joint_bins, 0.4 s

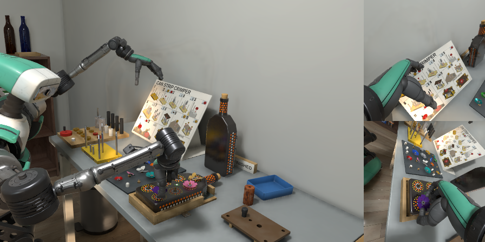R joints 122 69 -85 80 125 -88 -64, 570 -340 73, 0 0 -100, 18 98 0, 21, tips 16 21 107, 17 70 107, 6 43 71, -10 40 63, -22 39 57. L joints 141 55 -80 80 91 -75 35, 666 265 296, 20 -31 -93, -98 -4 -19, 96, tips 15 12 123, 21 -106 124, 4 -106 125, -13 -107 122, -28 -104 102. Torso joints 75. Base. Camera 354 -1146 555, 31 90 -30, 95 -31 4

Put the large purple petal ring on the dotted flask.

127 129 128 130 127 131 131 52 128 128 128 128 128 128 128 128 128 128 128 128 128 128 128 128 128 128 128 128 128 128 255 128 128 128 128 128 128 128 128 128 128 128 128 128 128 128 128 128 128 128
